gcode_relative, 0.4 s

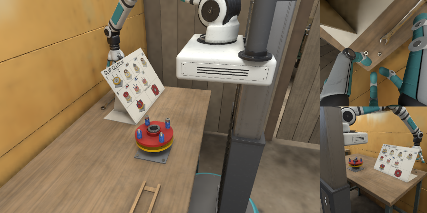R 658 -272 123, -1 1 -100, 99 -15 -1, 27, tips 0 -22 132, 113 -36 129, 12 17 133, -12 18 133, -113 -37 129. Base. Camera 19 810 591, 28 -81 -51, -95 -30 -4

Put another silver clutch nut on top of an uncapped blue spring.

G91 G1 X-11.6 Y-29.8 Z-51.8 A0.0 B0.0 C-1.0 S26.7
